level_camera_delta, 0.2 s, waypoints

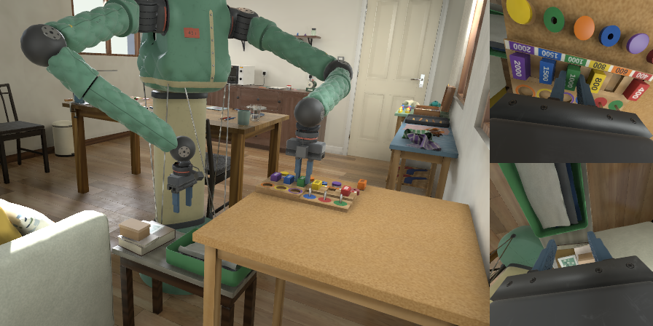R -195 511 1174, 0 100 0, -46 0 -89, 60. L 199 351 1061, 0 100 0, 89 0 -45, 21. Base. Camera 1151, 1 28 96, 100 -5 0

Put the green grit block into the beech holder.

L501504500500500500495 B500500500
